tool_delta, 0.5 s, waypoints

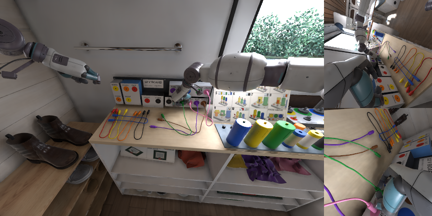R 142 404 611, 39 83 39, -92 38 11, 0, tips 24 44 133, 28 72 135, 8 56 78. L -336 200 492, 6 76 65, -100 0 9, 14, tips 24 -34 133, 26 -83 135, 8 -54 93. Base. Head 0 35. Camera 454, 0 58 81, 100 0 0

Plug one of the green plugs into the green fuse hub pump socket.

R492499505500500500499t504528483i505473481m500500500 L500500501500500500501t500500500i500500500m500500500 B500500500
